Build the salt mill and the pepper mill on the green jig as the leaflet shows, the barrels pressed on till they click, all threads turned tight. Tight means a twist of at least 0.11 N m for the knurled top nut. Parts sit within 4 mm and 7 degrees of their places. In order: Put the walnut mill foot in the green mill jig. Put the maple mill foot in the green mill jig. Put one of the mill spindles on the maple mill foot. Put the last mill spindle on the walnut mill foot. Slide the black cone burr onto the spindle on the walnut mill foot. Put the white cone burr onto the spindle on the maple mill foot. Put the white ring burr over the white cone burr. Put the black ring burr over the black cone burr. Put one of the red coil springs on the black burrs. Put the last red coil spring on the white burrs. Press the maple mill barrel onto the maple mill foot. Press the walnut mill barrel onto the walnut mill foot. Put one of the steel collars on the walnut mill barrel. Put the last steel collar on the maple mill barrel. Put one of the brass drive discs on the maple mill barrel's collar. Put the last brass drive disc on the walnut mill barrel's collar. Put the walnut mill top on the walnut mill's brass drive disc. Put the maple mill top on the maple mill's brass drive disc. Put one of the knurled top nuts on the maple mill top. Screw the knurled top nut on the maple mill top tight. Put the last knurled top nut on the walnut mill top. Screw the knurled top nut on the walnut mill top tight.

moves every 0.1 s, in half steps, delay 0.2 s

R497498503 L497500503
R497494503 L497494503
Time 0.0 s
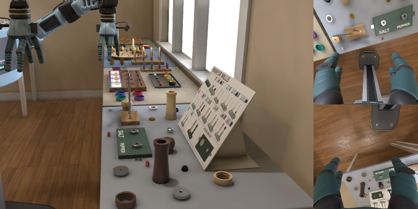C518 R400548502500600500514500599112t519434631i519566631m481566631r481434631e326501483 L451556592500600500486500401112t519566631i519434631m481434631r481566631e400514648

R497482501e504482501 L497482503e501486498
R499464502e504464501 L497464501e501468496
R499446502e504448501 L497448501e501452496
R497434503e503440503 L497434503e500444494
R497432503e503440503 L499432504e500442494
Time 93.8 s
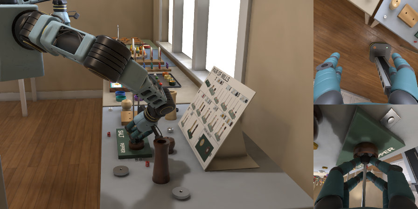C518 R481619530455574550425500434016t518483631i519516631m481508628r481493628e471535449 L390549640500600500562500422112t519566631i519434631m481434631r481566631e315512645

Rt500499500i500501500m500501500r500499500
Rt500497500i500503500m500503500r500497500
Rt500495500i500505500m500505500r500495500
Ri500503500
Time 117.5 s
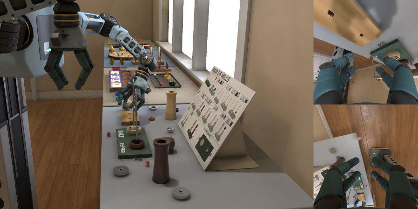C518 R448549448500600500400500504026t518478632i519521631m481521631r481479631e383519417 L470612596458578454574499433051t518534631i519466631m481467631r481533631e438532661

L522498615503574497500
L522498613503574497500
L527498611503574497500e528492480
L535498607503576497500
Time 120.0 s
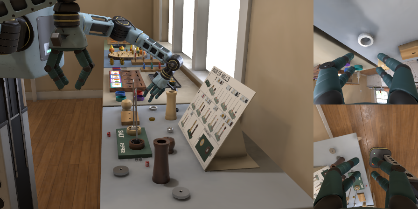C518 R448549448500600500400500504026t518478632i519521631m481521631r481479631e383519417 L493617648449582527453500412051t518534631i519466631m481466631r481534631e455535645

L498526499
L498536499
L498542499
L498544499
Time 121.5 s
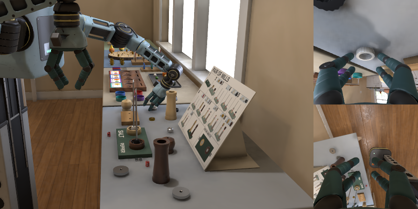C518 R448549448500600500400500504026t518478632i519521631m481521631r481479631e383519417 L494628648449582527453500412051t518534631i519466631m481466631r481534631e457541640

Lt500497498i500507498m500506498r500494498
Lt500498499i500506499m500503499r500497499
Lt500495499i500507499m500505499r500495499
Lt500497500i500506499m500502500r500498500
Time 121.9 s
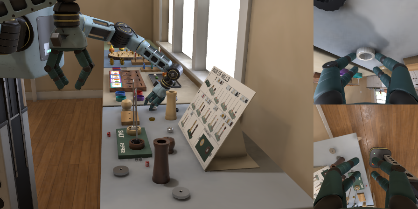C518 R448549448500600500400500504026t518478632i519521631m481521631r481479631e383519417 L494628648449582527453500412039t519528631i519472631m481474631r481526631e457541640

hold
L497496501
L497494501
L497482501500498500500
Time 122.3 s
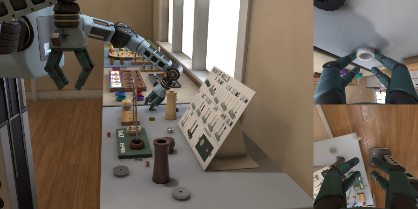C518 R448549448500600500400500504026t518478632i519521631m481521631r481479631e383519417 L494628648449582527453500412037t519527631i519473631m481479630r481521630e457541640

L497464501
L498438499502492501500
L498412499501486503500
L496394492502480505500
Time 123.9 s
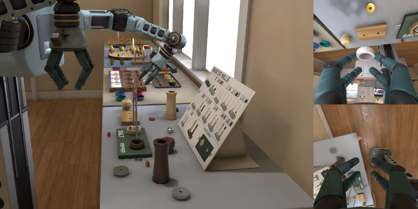C518 R448549448500600500400500504026t518478632i519521631m481521631r481479631e383518417 L486584609436577502497501400036t519526630i519473631m481483629r481517629e457524645

L473436375497468508500
L473438375497468508500
L471438374497470508500
L471438376497470508500e521478463
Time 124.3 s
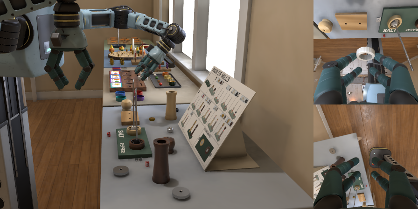C518 R448549448500600500400500504026t518478632i519521631m481521631r481479631e383518417 L483575591434575492512501401036t519526630i519473631m481484629r481516629e459522642

L472438378497470508500
L475450388496472505500
L477466406496476505500
L483490433497482503500
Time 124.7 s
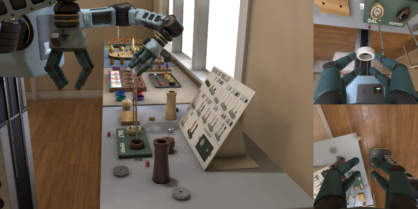C518 R448549448500600500400500504026t518478632i519521631m481521631r481479631e383518417 L479565570434572481528501404036t519526630i519473631m481484629r481516629e462519637

L488516460497488503500
L494540481
L496558492t500496500i500508499m500497501r500503501
L498572499t500498500i500506499m500495501r500505501
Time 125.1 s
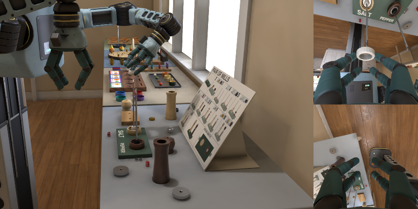C518 R448549448500600500400500504026t518478632i519521631m481521631r481479631e383518417 L476564559434571474537500407036t519526630i519473631m481484629r481516629e464518633

L497586501
L497596501i500505499
L497602503t500496499i500506498m500499500r500501500
L497604503t500495499i500508498m500502500r500499500e506538483
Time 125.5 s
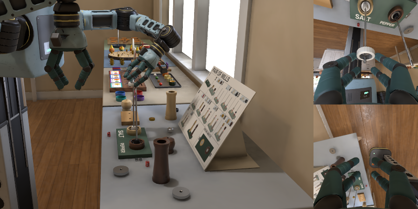C518 R448549448500600500400500504026t518478632i519521631m481521631r481479631e383518417 L476576559434570473537500407037t519527631i519473631m481480630r481520630e464523632

L499604504501500498500i500509498r500497500
L499604504t500494499i500510498m500504500r500496500
L499606502m500504499r500496499
L497602501
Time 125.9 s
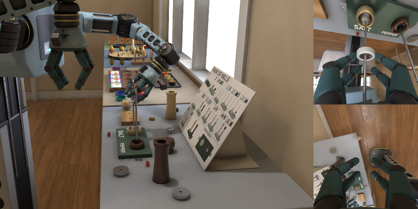C518 R448549448500600500400500504026t518478632i519521631m481521631r481479631e383518417 L476593559434570473538500407037t519526631i519473631m481481630r481519630e465530630

L497594501
L497578503i500510498
L497556503
L499534504
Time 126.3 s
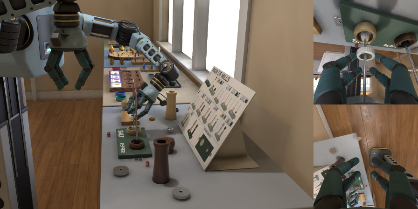C518 R448549448500600500400500504026t518478632i519521631m481521631r481479631e383518417 L476609559434570474537500407036t519526631i519474631m481484629r481516629e466538625

hold
Lt500496499i500507498m500497501r500503501
L497500501t500497499i500505499m500495501r500505501
hold
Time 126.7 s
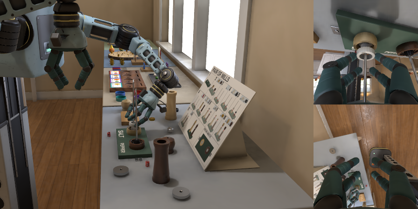C518 R448549448500600500400500504026t518478632i519521631m481521631r481479631e383518417 L476615559434571474537500407036t519526631i519474631m481484629r481517629e466541623

Lr500503501
L497500501i500506498m500499500r500501500
L496504501t500495499i500508498m500501500r500499500
L495510502t500494499i500509498m500502499r500497499
L495512502m500502500
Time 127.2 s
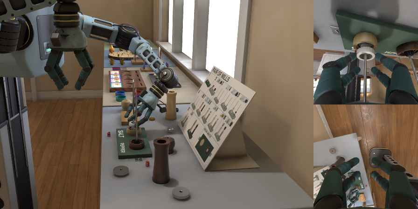C518 R448549448500600500400500504026t518478632i519521631m481521631r481479631e383518417 L476615559434571474538500407037t519527631i519473631m481480630r481521630e465541623

L497512503m500502500r500498500
L499508502
L501504503
L501502503501500498500
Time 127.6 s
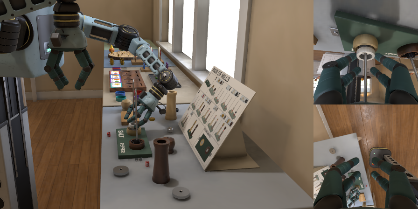C518 R448549448500600500400500504026t518478632i519521631m481521631r481479631e383518417 L476617559434571474538500407036t519526631i519473631m481482629r481518629e465543623

L499502502502500494500
L497502501503500491500
L496502501504500489500
hold
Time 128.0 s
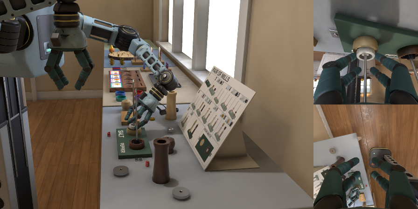C518 R448549448500600500400500504026t518478632i519521631m481521631r481479631e383518417 L476618559435572474537500407036t519526631i519473631m481482629r481518630e465542623

hold
hold
hold
hold
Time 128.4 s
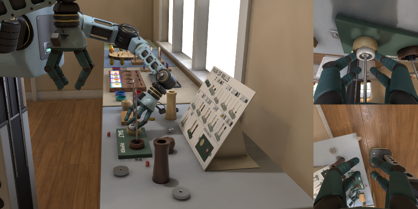C518 R448549448500600500400500504026t518478632i519521631m481521631r481479631e383518417 L476618559438575475537500407036t519526631i519473631m481482629r481518630e465541624

hold
L499500504
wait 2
L499500504
Lt500497500i500504499
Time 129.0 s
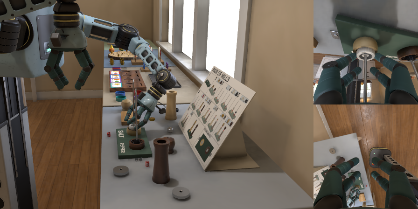C518 R448549448500600500400500504026t518478632i519521631m481521631r481479631e383518417 L476618559439575475537500407036t519526631i519473631m481482629r481518630e465541624

Lt500499500i500499500
Lt500502500i500498500m500498500r500502500
Lt500504500i500496500m500495500r500505500
Lt500507500i500494500m500489501r500511501
Lt500505500i500496500m500489501r500511501
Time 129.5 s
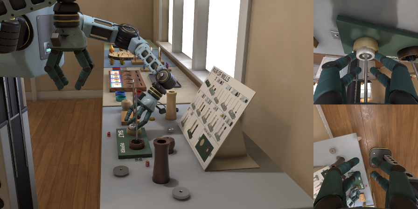C518 R448549448500600500400500504026t518478632i519521631m481521631r481479631e383518417 L476619559439575475537500407039t519527631i519472631m481482629r481518630e465541624

Lt500502500i500498500m500491501r500509501
Lm500494501r500506501
L499496502
L501490503
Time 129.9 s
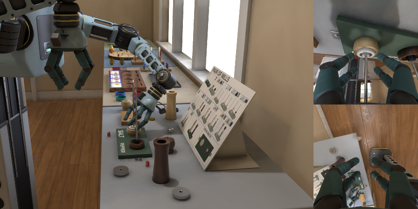C518 R448549448500600500400500504026t518478632i519521631m481521631r481479631e383518417 L476618559439575475537500407049t518533631i519467631m481471630r481529630e465541624

L510482508
L523474512m500499500
L538470517
L554472523
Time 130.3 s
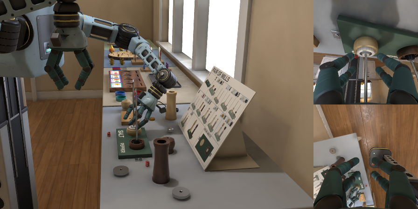C518 R448549448500600500400500504026t518478632i519521631m481521631r481479631e383518417 L477617559439575475537500407049t518532631i519467631m481468631r481532631e465541624

L555476523
L546482520
L531488515
hold
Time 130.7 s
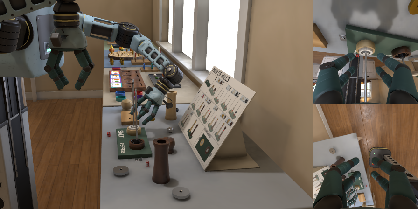C518 R448549448500600500400500504026t518478632i519521631m481521631r481479631e383518417 L484613563439575475538500407049t518532631i519467631m481468631r481532631e466539623

hold
hold
hold
L497492509500496500500t500502500i500499500m500498500r500502500
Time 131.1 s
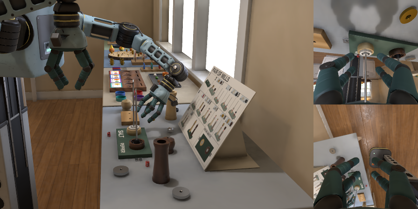C518 R448549448500600500400500504026t518478632i519521631m481521631r481479631e383518417 L488612564438575475538500407049t518532631i519467631m481468631r481532631e467539621

L494482517500490500500
L491462537501478498500
L484440558501466498500i500499500e468454599
L480420576501454496500
L476406587501446498500
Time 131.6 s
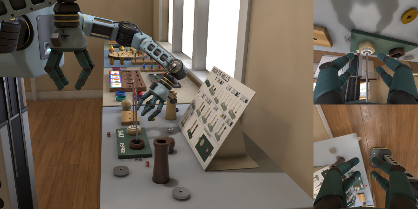C518 R449549448500600500400500504026t518478632i519521631m481521631r481479631e383518417 L488608567441575471544500410051t519534631i519467631m481466631r481534631e464535630

L478404594501442498500
L483410600501440498500
L498428605503440499500
L517450611503440499500
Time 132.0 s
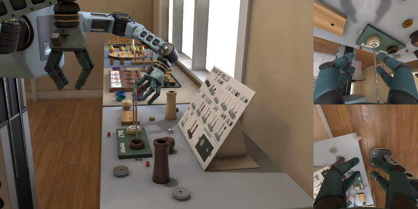C518 R448549448500600500400500504026t518478632i519521631m481521631r481479631e383519417 L486596579452577458565500424052t518534631i519466631m481466631r481534631e455528647

L534472617502442501500
L546486624502442501500
L552494626503440499500
L554498626504440499500
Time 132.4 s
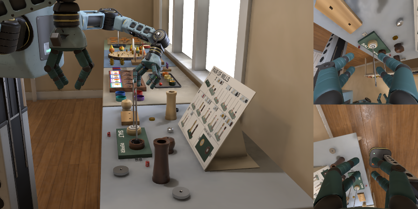C518 R448549448500600500400500504026t518478632i519521631m481521631r481479631e383519417 L488586596470578445587499451052t518534631i519466631m481466631r481534631e438525661

L555504623504440499500
L557510617504440499500
L562530602504440499500e492500506
L569550583504440499500e508502496
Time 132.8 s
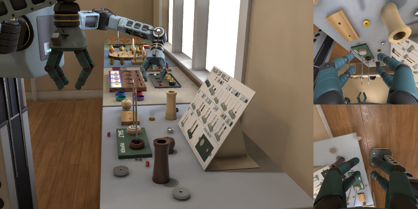C518 R448549448500600500400500504026t518478632i519521631m481521631r481479631e383519417 L497586616489579439598500482052t518534631i519466631m481466631r481534631e430526666

L573572563506440500500
L576588549506440500500
L577598541506442500500
L574600536506444500500
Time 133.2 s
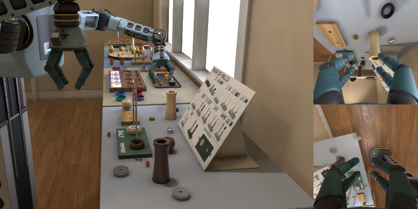C518 R448549448500600500400500504026t518478632i519521631m481521631r481479631e383519417 L508592631509580440599501516052t518534631i519466631m481466631r481534631e430526665

L560594529504454499500
L544584519504464499500
L526562511
L513540505503488499500
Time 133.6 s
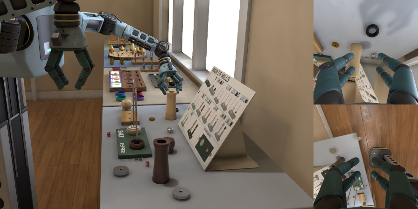C518 R449549448500600500400500504026t518478632i519521631m481521631r481479631e383519417 L521608638525581448590501545052t518534631i519466631m481466631r481534631e437531661

L504522499
hold
hold
hold
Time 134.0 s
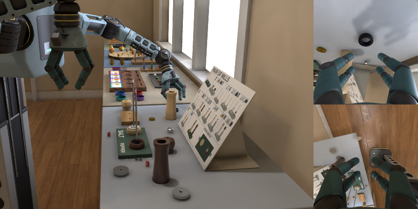C518 R448549448500600500400500504026t518478632i519521631m481521631r481479631e383519417 L524616640530582451585500553052t518534631i519466631m481466631r481534631e441534659

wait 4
L499496497
hold
hold
hold
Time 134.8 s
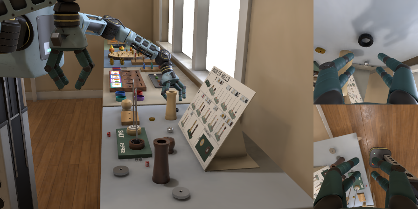C518 R448549448500600500400500504026t518478632i519521631m481521631r481479631e383519417 L524617639531582451585500553052t518534631i519466631m481466631r481534631e441534659

L498504499
L498512499
L498526499
L498538499
L498544499
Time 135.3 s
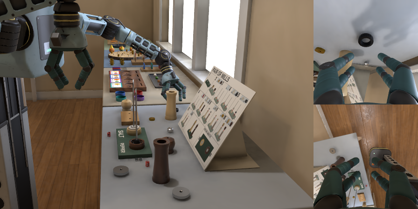C518 R448549448500600500400500504026t518478632i519521631m481521631r481479631e383519417 L524617639531582451585500553052t518534631i519466631m481466631r481534631e441535658

L496546499
L496538499
L498528499
hold
